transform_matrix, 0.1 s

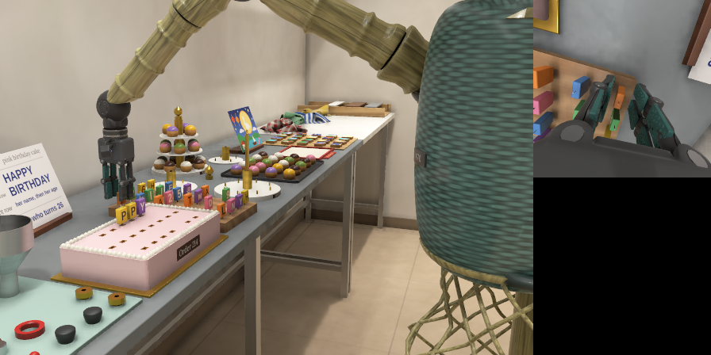R 862 -461 66, 1 0 -100, 90 -44 1, 34. Base. Camera 542 973 447, -5 -97 -23, -100 6 0
matrix: 0.441 0.898 0.008 0.862 0.898 -0.441 -0.003 -0.461 0.001 0.008 -1.000 0.066; gripper: 0.034
base: 0.000 0.000 0.000

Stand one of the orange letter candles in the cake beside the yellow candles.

matrix: 0.441 0.897 0.010 0.862 0.898 -0.441 -0.003 -0.461 0.001 0.011 -1.000 0.059
